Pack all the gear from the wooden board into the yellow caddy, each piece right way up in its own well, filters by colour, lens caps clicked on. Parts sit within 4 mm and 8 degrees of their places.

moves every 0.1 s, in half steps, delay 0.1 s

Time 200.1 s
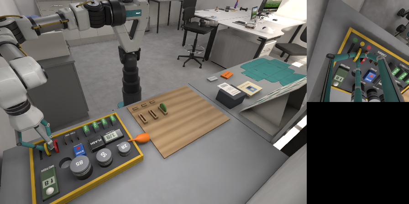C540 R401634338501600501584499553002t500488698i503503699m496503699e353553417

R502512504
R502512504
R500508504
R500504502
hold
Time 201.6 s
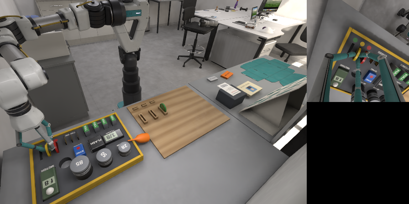C540 R401634338501600501584499554009t500485698i506505699m493505699e353554417

R544438530t500496501i508504501m493504501e504484494
R581450549t500498501
R613466569t500500501
R631478581i502501500m498501500
R639486586i501500500
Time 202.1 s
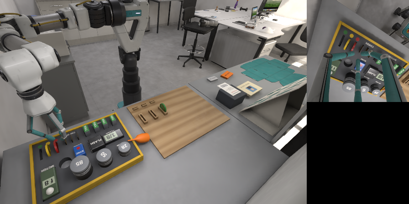C540 R414624346501600500584499553023t500481699i515509700m485509700e354551416

R641492588
R643494588
R643494588
R643494588e565512451
R641496588e575510449
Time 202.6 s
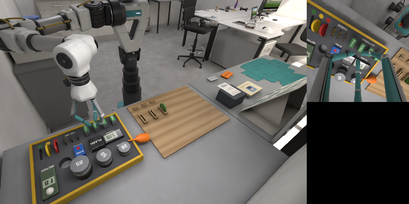C540 R443622363501600500585499553023t500482699i515509700m485509699e362554409

R641494588
R643494588
R643494588500498500500
R643494586
R643494586e621510455
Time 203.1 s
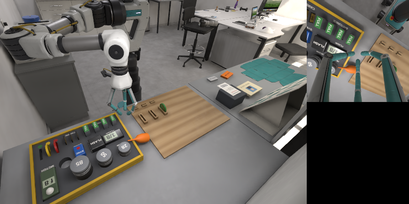C540 R473622380500600500584500554023t500482699i515509700m485509699e381556397

R643496588
R641496588
R641498588
R635506584
R625516579
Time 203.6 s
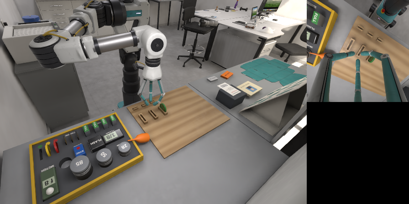C540 R502622397500600500584500554023t500482699i515509700m485509699e408559389

R593528559
R556536537
R524530520
hold
R502506504
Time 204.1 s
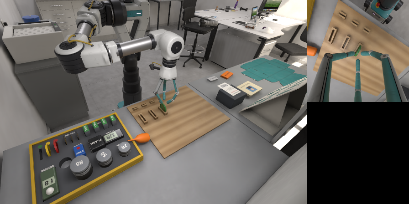C540 R517627406500600501584500554023t500482699i515509700m485509699e427563389

hold
hold
hold
R500516504
R500534506t500503500i497498500m502498500
R500548506t500505500i496497500m504497500e494520504
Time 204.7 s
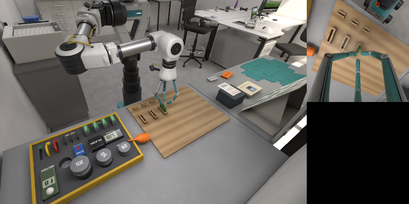C540 R517629406500600501584499554023t500482699i515509700m485509699e427564389

R502548504t500505500i495497500
R500536504t500505500i495497500m504498500
Rt500505500i495497500m504498500
Rt500500499i495497500m504498500
Rt500499500i501500500m504497500
